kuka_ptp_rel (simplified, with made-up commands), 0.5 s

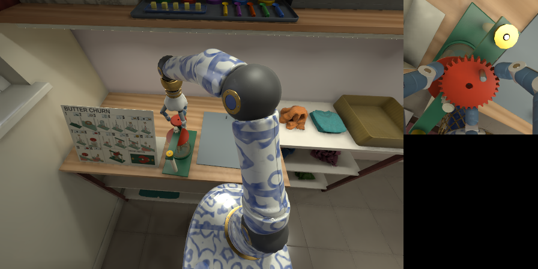R joints -25 28 15 87 -8 64 129, 466 295 214, 2 1 -100, 6 -100 -1, 69, tips 0 -44 146, 36 19 146, -36 23 146. Torso joints 523. Base. Camera 12 156 737, 58 4 -81, 7 -100 0

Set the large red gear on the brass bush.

PTP_REL {A1 -0.03, A2 0.25, A3 -0.10, A4 0.61, A5 -0.08, A6 -0.86, A7 0.06}
GRIP(54.0)
SET_index({index_x -1.4, index_y -0.6, index_z -1.0})
SET_middle({middle_x -1.3, middle_y 0.1, middle_z 0.0})
